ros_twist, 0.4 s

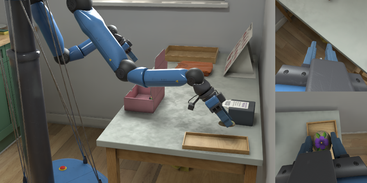R 337 -853 865, 31 -55 -77, -76 -63 14, 49. L 593 46 886, 54 -26 -80, -43 -90 0, 26. Base. Camera -790 -1663 1530, 59 72 -37, 77 -64 -3

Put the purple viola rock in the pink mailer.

right_twist: {linear: {x: -0.094, y: 0.211, z: 0.131}, angular: {x: -0.23, y: 0.51, z: -0.12}}
right_gripper: {position: 0.039}
left_twist: {linear: {x: 0.000, y: 0.000, z: 0.000}, angular: {x: 0.00, y: 0.00, z: 0.00}}
left_gripper: {position: 0.026}
cmd_vel: {linear: {x: 0.000, y: 0.000}, angular: {z: 0.000}}
